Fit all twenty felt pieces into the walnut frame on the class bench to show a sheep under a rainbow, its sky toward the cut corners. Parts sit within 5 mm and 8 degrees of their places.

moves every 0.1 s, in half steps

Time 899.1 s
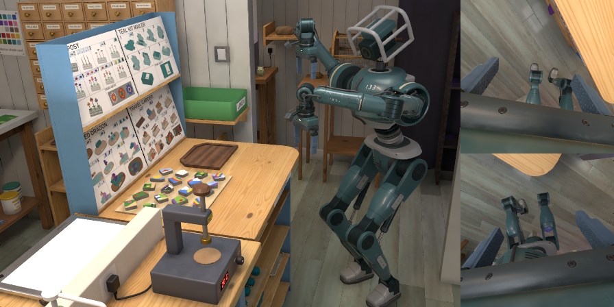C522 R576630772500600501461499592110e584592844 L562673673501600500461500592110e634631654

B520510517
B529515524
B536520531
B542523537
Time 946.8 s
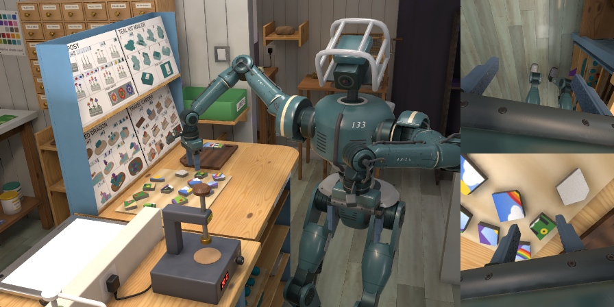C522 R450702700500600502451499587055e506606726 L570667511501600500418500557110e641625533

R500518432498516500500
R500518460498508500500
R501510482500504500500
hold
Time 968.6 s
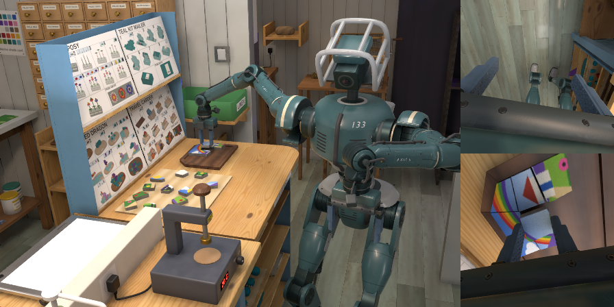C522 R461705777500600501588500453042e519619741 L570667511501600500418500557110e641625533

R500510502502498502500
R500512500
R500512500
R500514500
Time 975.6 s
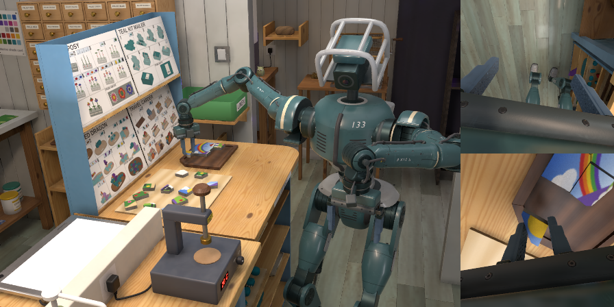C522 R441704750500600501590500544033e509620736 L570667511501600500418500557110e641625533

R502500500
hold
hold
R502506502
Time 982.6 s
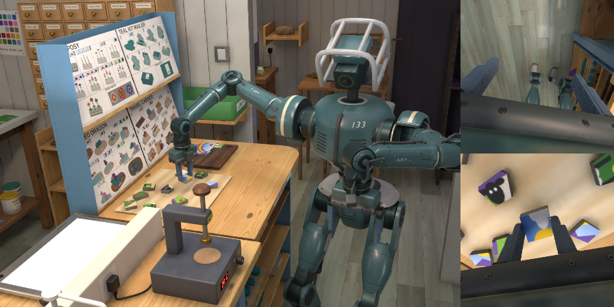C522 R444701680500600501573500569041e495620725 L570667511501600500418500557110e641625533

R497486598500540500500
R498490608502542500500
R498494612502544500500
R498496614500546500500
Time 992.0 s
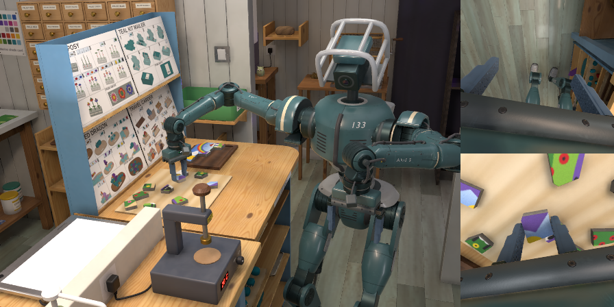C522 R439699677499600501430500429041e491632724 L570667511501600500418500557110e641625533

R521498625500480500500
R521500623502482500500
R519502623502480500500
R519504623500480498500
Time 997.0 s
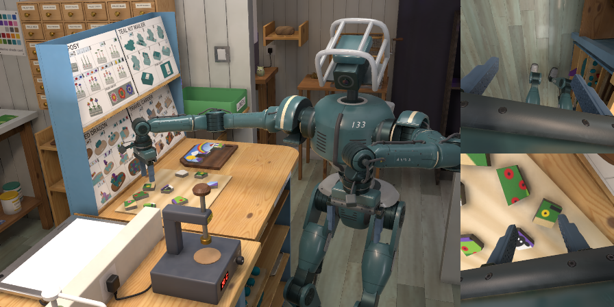C522 R405702678501600501447500585061e477653703 L570667511501600500418500557110e641625533

R467512452500544502500
R480514471502526502500
R489510489502512502500
hold
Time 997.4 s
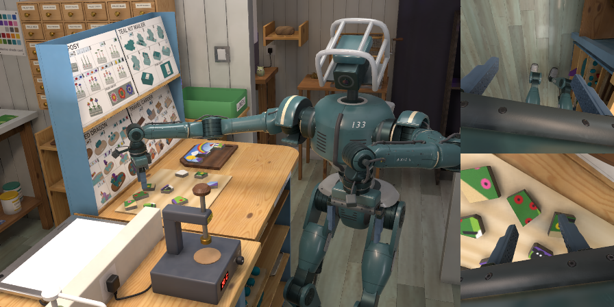C522 R401704673500600502463499593061e473656691 L570667511501600500418500557110e641625533

hold
hold
hold
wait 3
B504501500
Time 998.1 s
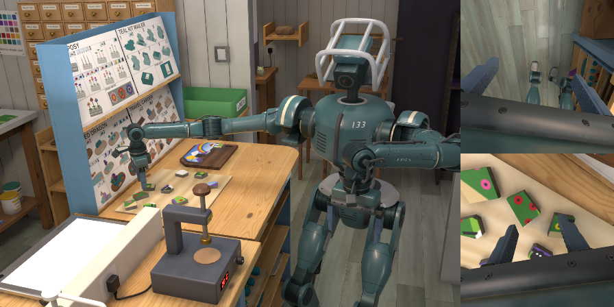C522 R401704673500600502463498593061e473656691 L570667511501600500418500557110e641625533

B515504500
B530509500
R498502496500500500500 B542512501
B547513501
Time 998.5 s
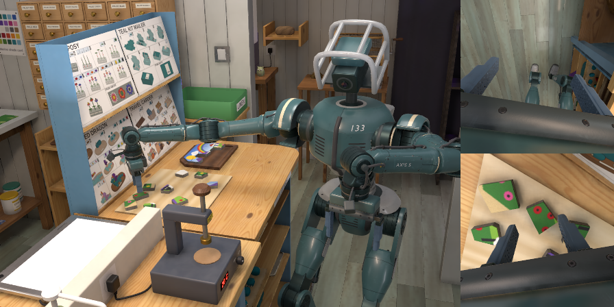C522 R397704662500600501462499593061e470656680 L566667500500600500418500557110e637625522

B542512500
B529508500
B513503500
hold
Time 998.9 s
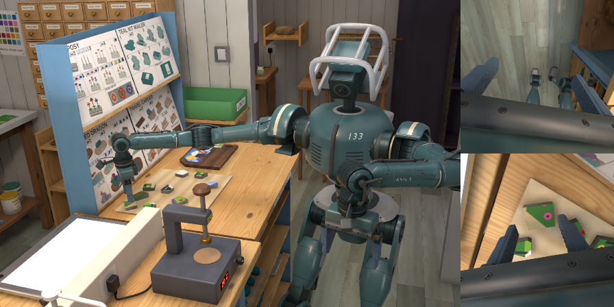C522 R393704648500600502462498593061e465656666 L562668486501600501418500557110e632625509

hold
hold
hold
hold
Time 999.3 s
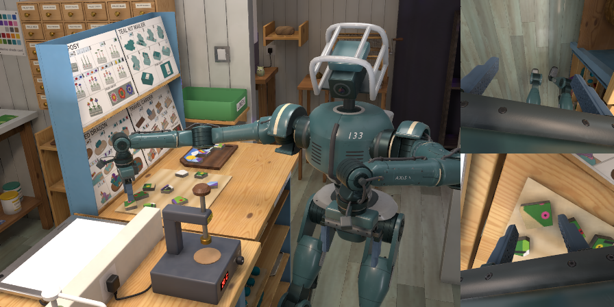C522 R393704649500600501463499593061e465656667 L562667487501600500418500557110e633625510

hold
R502514502
R504528502
R502534502
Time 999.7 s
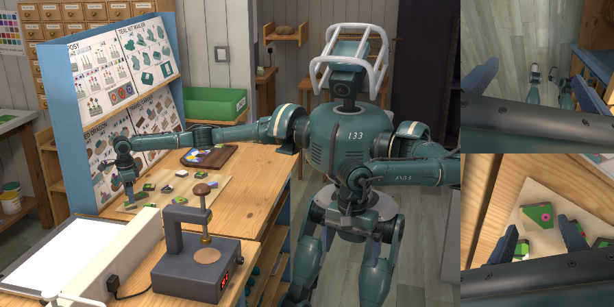C522 R393708649500600502462498593061e465657668 L562667487501600500418500557110e633625510

R500534500
R500528498
R500516500
hold
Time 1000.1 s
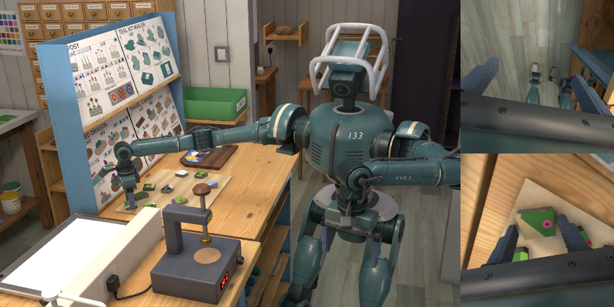C522 R393713649500600501462499593061e466659668 L562667487501600500418500557110e633625510

hold
R500500500
R500500500500500500484
hold
hold
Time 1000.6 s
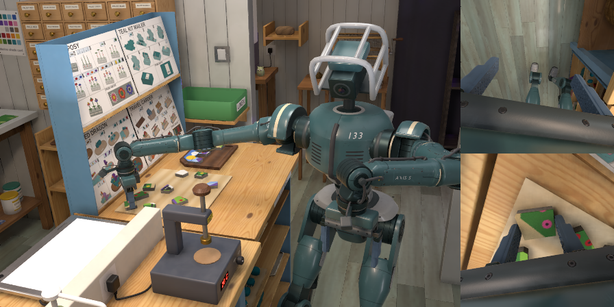C522 R393713649500600501462499593051e466659668 L562667487501600500418500557110e633625510

hold
hold
hold
R500488500
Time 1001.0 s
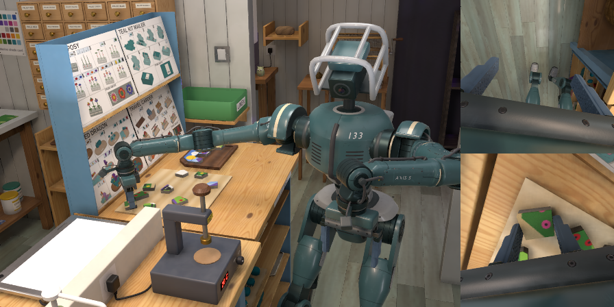C522 R393713649500600501462499593047e466659668 L562667487501600500418500557110e633625510

R502474502
R509458512500502500500
R517450525500504500500
R533462550500508500500
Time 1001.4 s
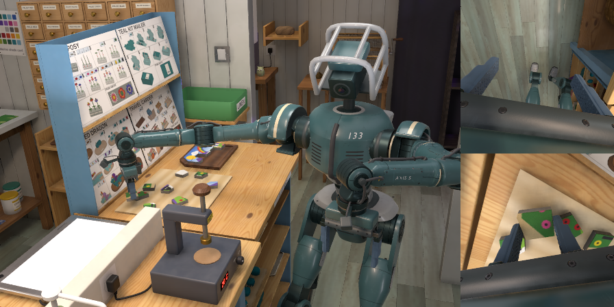C522 R396704653499600501464499593047e467656673 L562667487501600500418500557110e632625510

R548478572500510500500
R561486587500512500500
R569488592498514498500e557364587
R573490596498516498500e564378565
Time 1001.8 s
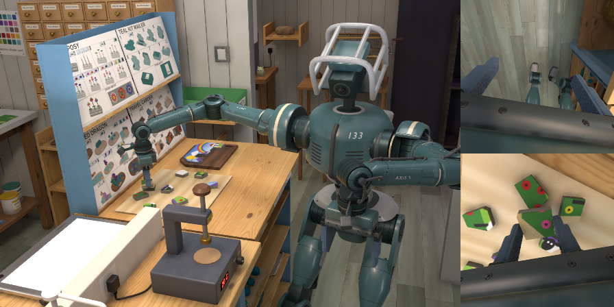C522 R409701672499600502473498596047e477635694 L562667487500600500418500557110e632625510

R572494600498516498500
R570496602500516498500
R570496600500516498500
R572496600500514500500
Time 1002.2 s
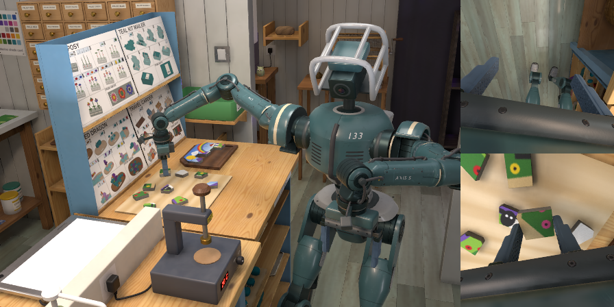C522 R425700694500600502485498599047e491618704 L562667487501600500418500557110e632625510

R572496600500514500500
R569498598500516498500
R567500599500516498500
R568500601500514500500
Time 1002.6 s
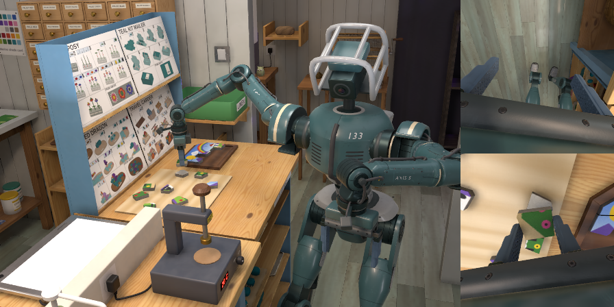C522 R440699715500600501496499600047e505612711 L562667487501600500418500557110e632625510

R570500600500514500500
R569502598500516500500
R568502601502516498500
R568502601502514498500e545504518
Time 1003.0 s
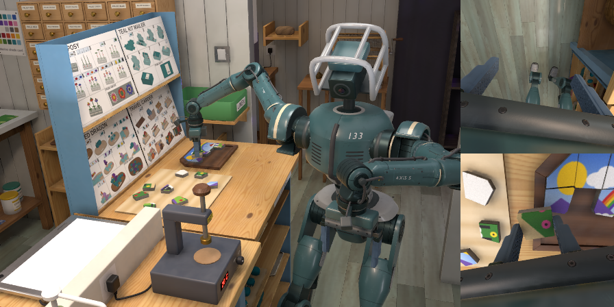C522 R454700734500600501507499600047e518612717 L562667487500600500418500557110e632625510

R567504599500514500500e543508516
R569506598500514500500
R570506600500516500500
R567506599502516500500
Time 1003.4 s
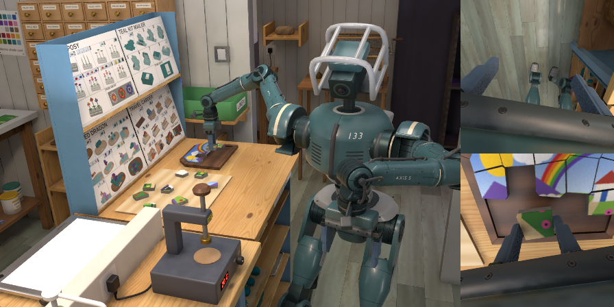C522 R471701758500600500519500598047e528615721 L562667487501600500418500557110e633625510

R567508599502514500500
R563510591500514500500
R554512579500512500500
R537512556502508500500
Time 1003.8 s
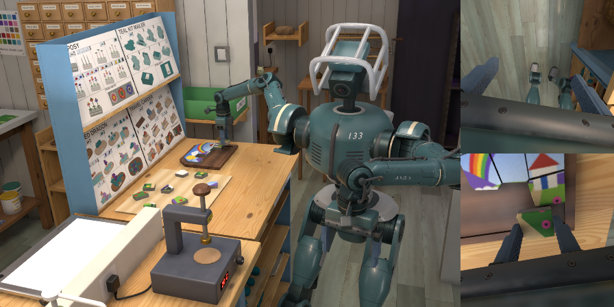C522 R484703777500600500528500596047e532624724 L562667487500600500418500557110e632625510

R522512535502506500500
R509508516
hold
R500500500
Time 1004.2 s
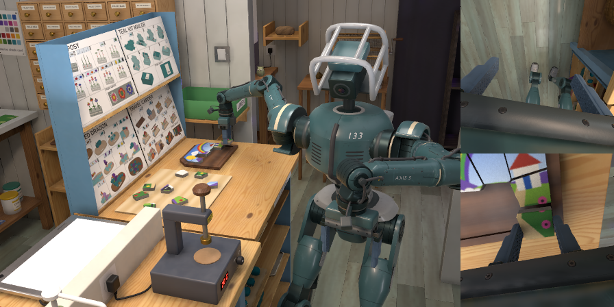C522 R486705780500600501530499595047e533627725 L562667487501600500418500557110e632625510

Re494492498
hold
hold
R500506498
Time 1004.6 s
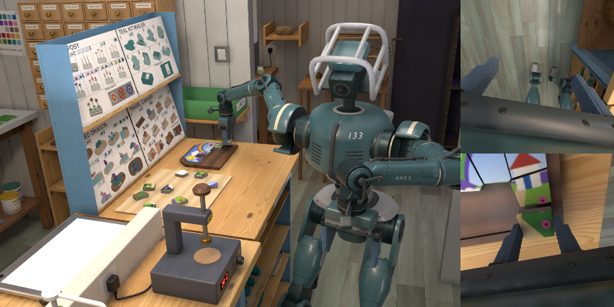C522 R486705780500600501530499595047e532626725 L562667487501600500418500557110e632625510

R500512496500498498500
R500514498
R500514498
R500518500
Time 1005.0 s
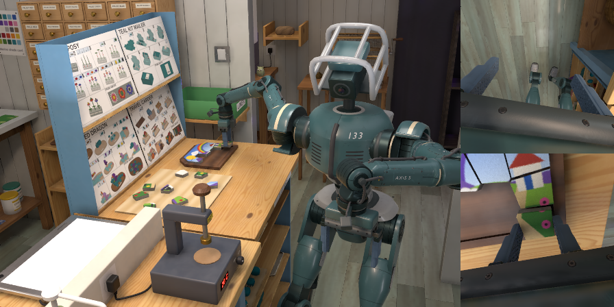C522 R486708779501600501529499596047e531628725 L562667487501600500418500557110e632625510

R500520500
R500516502
R502512504
R502508502
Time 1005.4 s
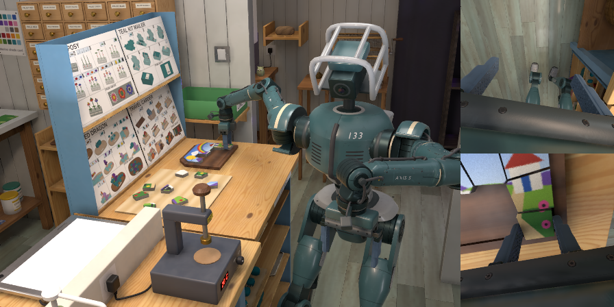C522 R486711779501600501529499596047e531630726 L562667487501600500418500557110e633625510

R500506500500500500510
hold
hold
hold
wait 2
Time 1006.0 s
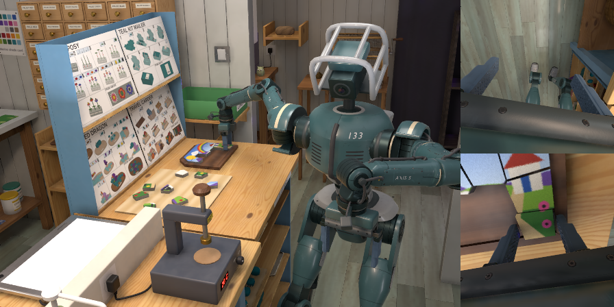C522 R486712779501600501529499596057e531631726 L562667487501600500418500557110e633625510

R500486500
R500472500
R493460490
R481458475500498500491
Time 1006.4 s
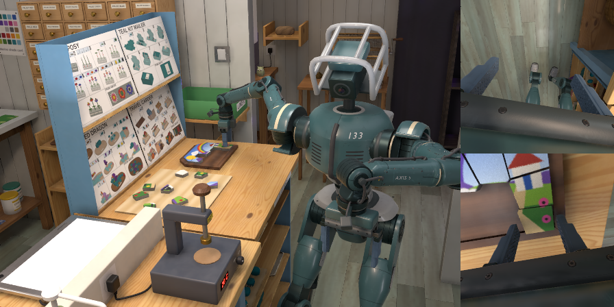C522 R486707779501600501529499596057e532627725 L562667487501600500418500557110e632625510

R459468452500496500500
R442482431500494500500e481458485
R429490416500494500500e469460484
R421490406498494500500e463466482
